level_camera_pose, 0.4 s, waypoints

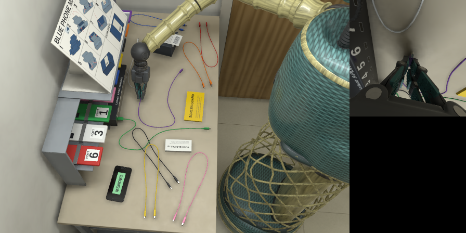R -165 1357 969, -5 95 -31, 99 0 -15, 7. Base. Camera 1396, 0 85 52, 100 0 0
R459839492495595469599500485007 B500500500

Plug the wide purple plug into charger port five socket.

R463842492502595469600501507000
